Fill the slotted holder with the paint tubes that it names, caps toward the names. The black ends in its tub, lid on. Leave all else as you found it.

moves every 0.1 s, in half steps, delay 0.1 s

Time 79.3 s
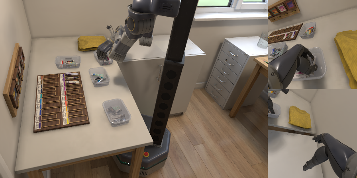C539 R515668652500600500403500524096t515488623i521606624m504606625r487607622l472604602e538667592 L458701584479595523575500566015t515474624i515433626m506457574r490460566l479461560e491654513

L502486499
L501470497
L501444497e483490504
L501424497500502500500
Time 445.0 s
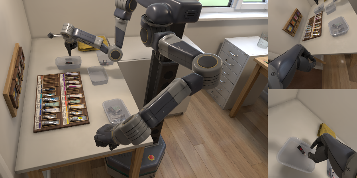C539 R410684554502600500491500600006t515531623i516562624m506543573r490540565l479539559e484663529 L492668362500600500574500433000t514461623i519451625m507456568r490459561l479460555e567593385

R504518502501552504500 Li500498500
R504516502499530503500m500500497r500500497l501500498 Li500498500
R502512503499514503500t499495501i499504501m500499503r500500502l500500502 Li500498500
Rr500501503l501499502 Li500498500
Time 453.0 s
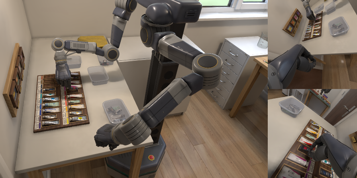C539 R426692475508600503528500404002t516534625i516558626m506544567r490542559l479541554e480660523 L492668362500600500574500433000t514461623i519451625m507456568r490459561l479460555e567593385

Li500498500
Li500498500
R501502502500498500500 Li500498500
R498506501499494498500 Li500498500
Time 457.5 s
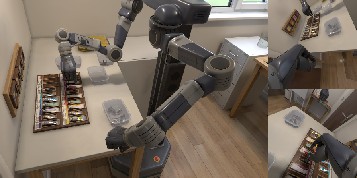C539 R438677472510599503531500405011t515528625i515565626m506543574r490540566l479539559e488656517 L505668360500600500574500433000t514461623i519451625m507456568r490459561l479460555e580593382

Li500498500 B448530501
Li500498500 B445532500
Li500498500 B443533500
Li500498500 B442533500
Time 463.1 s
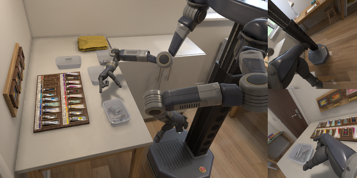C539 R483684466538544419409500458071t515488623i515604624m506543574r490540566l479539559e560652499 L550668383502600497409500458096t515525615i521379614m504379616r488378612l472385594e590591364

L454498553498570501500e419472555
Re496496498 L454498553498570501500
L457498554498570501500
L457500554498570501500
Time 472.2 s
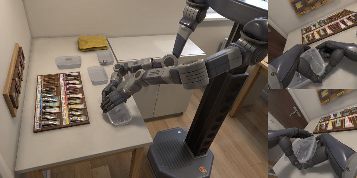C539 R489697450538542417409500459066t514493625i514605624m506543571r490541563l478540557e566654497 L491694446490597524592500540096t516516621i521387620m504392624r487390620l471392600e561602393

Rt502509502i500490503l500500499
Rt502510502i500488503m500500499 Lm501512502l501508505
R504498499
R504498502t502511502i500488503r500500499l501500499
R503498505t502512502i500487503m500500499 Ll500510505
R502498506t502512502i500485503r500500499
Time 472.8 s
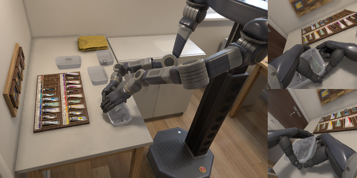C539 R489697450538542418409500458064t515495625i514603624m506543570r490541562l479540556e566654497 L491694446490597524592500540096t516516621i521387620m504392624r487390620l472393600e561601393

Rt502513502i501484504r500500499
Rt502514502i501483504m500500499l500500499 Lr501512503l500508504
Rt502515502i501482504r500500499
Rt501516503i500481504
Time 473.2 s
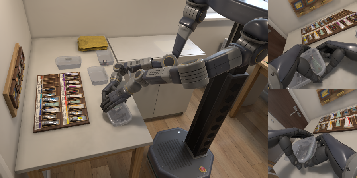C539 R489697451538542418409500458062t515496625i514602625m506543569r490541561l479540555e566654497 L491694446490597523592500540096t516516621i521387620m504393624r487390620l472393600e561601393

Rt501518502i500480503m500501499
Rt502520502i501480503r500501499
R503498501t502521502i501479503l500501499
Rt502521502i501478503m501500499
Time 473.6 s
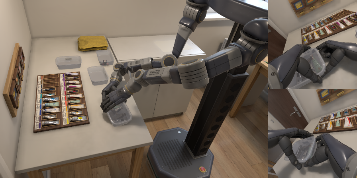C539 R489697451538542418409500458060t515497625i514600625m506544568r490542560l479540555e566654497 L491694446490597524592500540096t516516621i521387620m504393624r487391620l472393600e561601393

Rt501522502i501476503r500500499 L502498499
Rt501524501i501472503m500500499 L502496499
Rt501527500i501471503m500500499r500500499l500500499 L502492499
Rt501528500i501470503m500500499r500501499 L502490499
Rt501530499i501469502m500500499r500501498 L502488499
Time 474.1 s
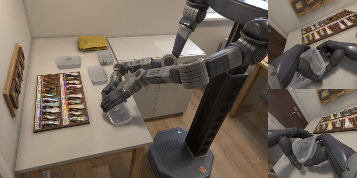C539 R489697451538542418409500458058t516499626i515599626m506544566r490542559l478541554e566654497 L491693446490597524592500540096t516516621i521387620m504393624r487391620l472394601e561601393

Rt501531499i501469502m500500498l501500499 L502486499
Rt500532499i501468502 L502484499
Rt500533498i501467501l500501499 L503484498
Rt500534498i501466501m500501499r499500499l500501499 L503484498t493469503i500525507r502512503
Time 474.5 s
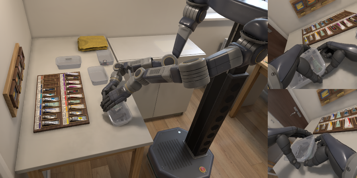C539 R489697451538542418409500458057t516499625i515597626m507544564r490542558l479541552e566654497 L491691446490597524591500540096t516516621i521387620m504392624r487390620l472395601e562600393

Ri502467501m500501499 L504490499
Rt501531499i501470501r500501499l500500499 L503492501
Rt501529500i501473502m500500499r500501499 L503490501
Rt501527500i501475502 L504488499
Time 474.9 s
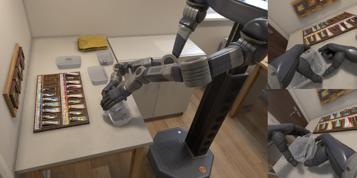C539 R489697451538542418409500458056t515499625i514596626m506545564r490543557l478542551e566654497 L491689445489597524592500540096t516516621i521386620m504392624r488390620l472395601e562598392

Rt501525500i502477502 L504486499
L504484499
Rt501524500 L503482498
Ri501478502 L503482498
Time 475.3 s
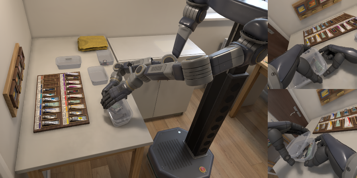C539 R489697451538542418409500458057t515499625i515597626m507545563r490543556l478542551e566654497 L491686445489597524592500540096t516516621i521386620m504392624r488390620l472395601e562596391

Rt501523501i501479503 L503480498
Rt501522501i500480503 L503484498
Rt501520501i500481503
Rt502530500i501474502 Lt493468503i501525507r502513504l500505503
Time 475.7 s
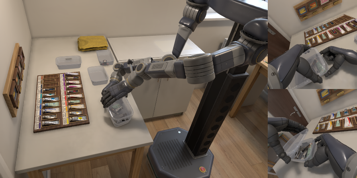C539 R489697451538542418409500458059t515497625i514597626m507545563r490543556l478542551e566654497 L492683444489597524592500540096t516516621i521386620m504392624r488390620l472395601e563593389

Rt502535499i502470501
Rt502537499i502470501 Lr501514504
Lr501516504
Rt502531500i501473502
R503500501501500502500t502527500i501477502
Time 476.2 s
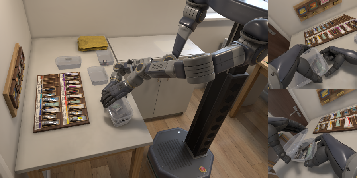C539 R489697451538542418409500458057t515499625i515596626m507545563r490543556l478542551e566654497 L492683444490597524592500540096t516516621i522386620m504392624r488390621l472395602e563593389

R503502501507500503500t502526500i501478502
R503506498513500505500t502527500i501476502
R505512497518500509500i501475502
R505514497518500509500t501526500i501476502
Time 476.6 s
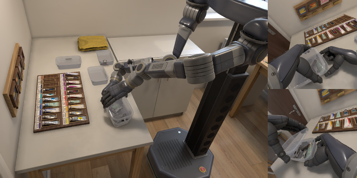C539 R489698451537547420409500458057t516499625i514597626m507545563r490543556l478542551e567654497 L492683444490597524592500540096t516516621i522386620m504392624r488390621l472395602e563593389

R503512498511500505500
R502506499504500502500t500513501i500489502
R503502501t499500500i500501500
Rt500498500i500501500
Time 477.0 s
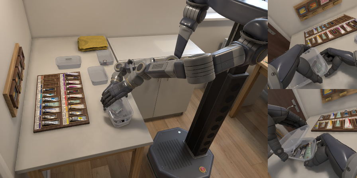C539 R489701450535555424409500458058t516499625i514598626m507545563r490543556l478542551e569655497 L492683444490597524592500540096t516516621i522386620m504392624r488390621l472395602e563593389

Rt500497500i500501500
Rt500497500i500501499
Rt500494499i500503499m500499503r500499502l500499501
Rt500494498i501505498m500499507r500500504l500500503
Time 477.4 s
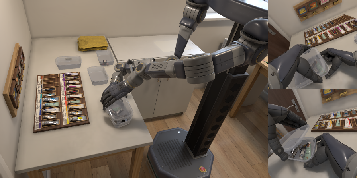C539 R490701450535556424409500458065t515493624i514600625m507545563r490543556l478542551e569655497 L492683444490597524592500540096t516516621i522386620m504392624r488390621l472395602e563593389

Rt500494498i501507498m500498507r500499504l500499503
Rm500500506r500499503l501498506
Rt500499500i500504499m500500505r500497504l501499504
Rr500498504l500500505
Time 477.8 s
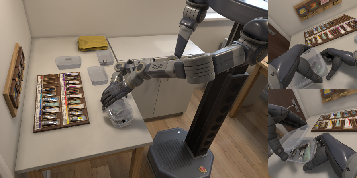C539 R490701450535556424409500458072t515487622i515605624m507543570r490542560l478540555e569655497 L492683444490597524592500540096t516516621i522386620m504392624r488390621l472395602e563593389

Rl501500504
Rr500500502l501500504
Rr500500502l501499504
hold
Rt500501500l500500502
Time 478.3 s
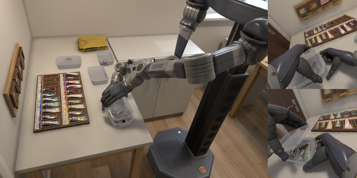C539 R490701450534556425409500458073t515487623i515606624m507543574r490540566l480538562e570655497 L492683444490597524592500540096t516516621i522386620m504392624r488390621l472395602e563593389

Rl500500501
Rl499500500
Rl499500499
Lm499513502r501516504l501504502
R501500502500500500500l500500499
hold
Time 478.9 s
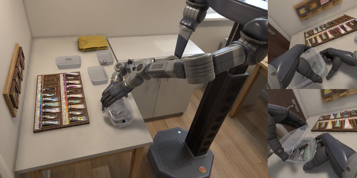C539 R489701450534556425409500458072t515488623i515606624m507543574r490540566l479538561e569655497 L492683444490597524592500540096t516516621i522386620m504392624r488390621l472395602e563593389

Rl500501499
hold
hold
hold
Rl501500499
hold
hold
R503500501
hold
Rl499500500
hold
hold
Rl500500501
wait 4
Lm501513502l500504502
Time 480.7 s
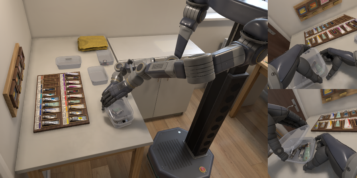C539 R489701450534556425409500458072t515488623i515606624m507543574r490540566l479538560e570655497 L492683444490597524592500540096t516516621i522386620m504392624r488390621l472395602e563593389

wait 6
Rl500499500
hold
hold
hold
hold
Rl500501500
hold
hold
hold
R498490508
R495482518
R486478533
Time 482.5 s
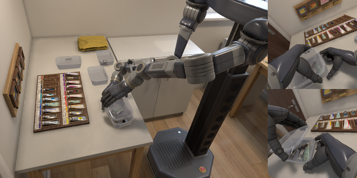C539 R489699452534556425409500458072t515488623i515606624m507543574r490540566l479539560e569655497 L492683444490597524592500540096t516516621i522386620m504392624r488390621l472395602e563593389

R481482547
R484490540
R491496526
hold
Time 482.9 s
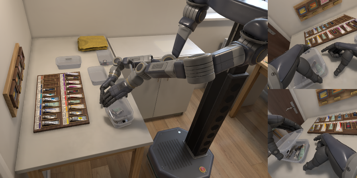C539 R485697460534556425409500458072t515488623i515606624m507543574r490540566l479539560e565654499 L492683444490597524592500540096t516516621i522386620m504392624r488390621l472395602e563593389

R501498502
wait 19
Li501526507m500513501r502515504l499504502
hold
hold
hold
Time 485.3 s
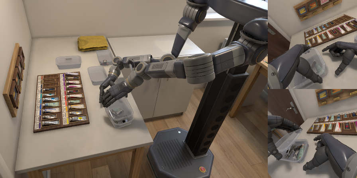C539 R485697460534556425409500458072t515488623i515606624m507543574r490540566l479539560e565654499 L492683444490597524592500540096t516516621i522386620m504392624r488390621l473396602e563593389

hold
hold
hold
hold
hold
hold
hold
hold
hold
hold
Lr501516504l501504502
hold
hold
hold
hold
hold
hold
hold
hold
hold
hold
hold
hold
hold
Lt494468503i500527507m500512501l500504502
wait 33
R503490501e494496492 L503488501
R503478501 L503476501
R503456501 L503470501
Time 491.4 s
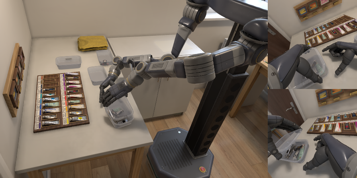C539 R485695460534556425409500458072t515488623i515606624m507543574r490540566l479539560e565654498 L492680444489597524592500540096t516516621i522386620m504392624r488390621l473396602e563592389

R501436502 L504472502
R503426501 L501482502
R503430501
R502450499
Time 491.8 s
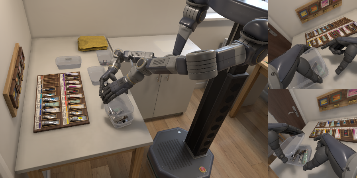C539 R485681460534556425409500459072t515488623i515606624m507543574r490540566l479539560e566653496 L492677444489597524592500540096t516516621i522386620m504392624r488390621l473396602e564589389

R500470500 L503500501
R501486502
Li500528507l499503502
hold
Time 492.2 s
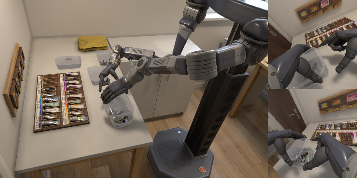C539 R485677460534556425409500458072t515488623i515606624m507543574r490540566l479539560e566653495 L492677444490597524592500540096t516516621i522386620m504392624r488390621l472396602e564589389

hold
R503500501
hold
R503500501
hold
R501500502
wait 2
R503498501
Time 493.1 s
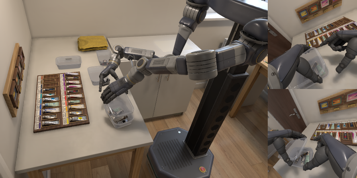C539 R485677461534556425409500458072t515488623i515606624m507543574r490540566l479539560e566653495 L492677444490597524592500540096t516516621i522386620m504392624r488390621l472396602e564589389

hold
B502497503
B507491510
B515482520
B522474528
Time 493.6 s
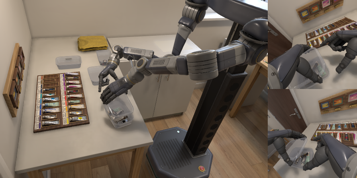C539 R483677458536556426410500456072t515488623i515606624m507543574r490540566l479539560e561653496 L490676442488596524590500543096t516516621i522386620m504392624r488390621l472396602e562589389

B528467536
B533461543
B538457549
B541454552
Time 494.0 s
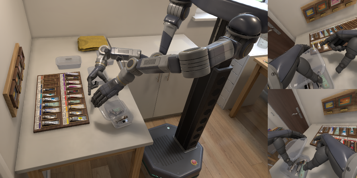C539 R467677451546556431417500445072t515488623i515606624m507543574r490540566l479539560e542653498 L477677436486597522584500554096t516516621i522386620m504392624r488390621l472396602e556589393

B542451555
B543450556
B543451555
B542453553
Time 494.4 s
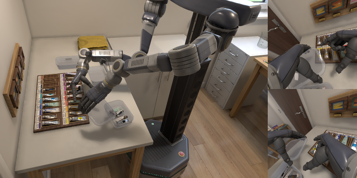C539 R452677440556556439426500433072t515488623i515606624m507543574r490540566l479539560e522653498 L464677427483597519575500566096t516516621i522386620m504392624r488390621l472396602e550589395

B538456550
Lt493468503i501529507r501515503l501504502 B534461544
B529467538
B523473530
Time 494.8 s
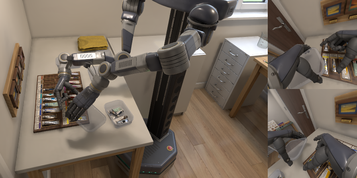C539 R439677427564556447436500423072t515488623i515606624m507543574r490540566l479539560e499653494 L452677416480597517565500576096t516516621i522387620m504392624r488390621l472396602e543589397

B516480522
B510488513
hold
hold
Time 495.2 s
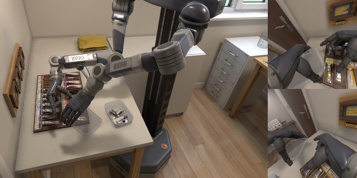C539 R434677421567556451441500419072t515488623i515606624m507543574r490540566l479539560e489653491 L448677410479597516560500580096t516516621i522387620m504392624r488390621l473396602e539589397

hold
hold
hold
hold
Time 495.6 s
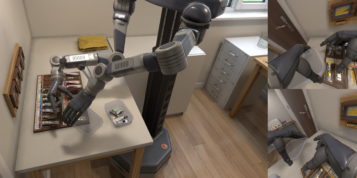C539 R436677421567556451441500419072t515488623i515606624m507543574r490540566l479539560e489653491 L449677410479597516560500580096t516516621i522387620m504392624r488390621l473396602e539589397

hold
hold
hold
hold
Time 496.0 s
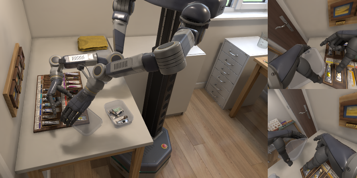C539 R435677421567556451441500419072t515488623i515606624m507543574r490540566l479539560e489653491 L449677410479597516560500580096t516516621i522387620m504392624r488390621l473396602e539589397

hold
hold
hold
R501498502
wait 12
Lt494468503i500529507r501514503l499504502
hold
hold
hold
hold
hold
hold
hold
L506488501500494500500
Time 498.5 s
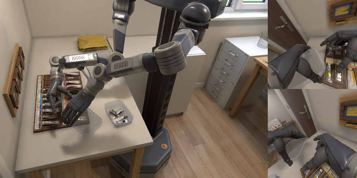C539 R435677421567556451441500419072t515488623i515606624m507543574r490540566l479539560e489653491 L449677410479597516560500580096t516516621i522387620m504392624r488390620l472396602e539589397

L512474499500486500500
L524460493499470498500
L537454487498452497500
L546468486498438497500
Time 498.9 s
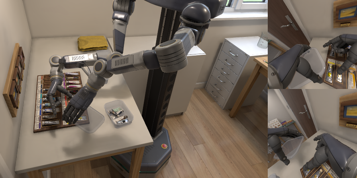C539 R435677421567556451441500419072t515488623i515606624m507543574r490540566l479539560e489653491 L452671409478597512546500589096t516516621i522387620m504392624r488390620l472396602e539584397

L550488485499430496500
L549498484499428496500
Rt500510502i500491502 L550500481499428496500
R507498503502496503500t500517502i500483502 L551500482501428497500
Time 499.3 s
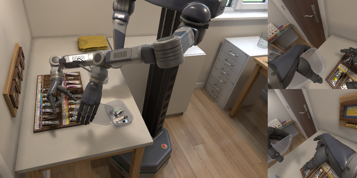C539 R435677421567556451441500419071t515488623i515606624m507543574r490540566l479539560e489653491 L463668404477597499496500600096t516516621i522387620m504392624r488390620l472396602e535585399

R518496505506490508500t500516501i500484501 L551500482502428496500
R538496510513478520500t500511500i500489500 L551500482502428496500
R556494515519464531500t500511500i500489500 L551500482502430496500
R572494517522456540500t500514500i500488500 L551500480502430496500
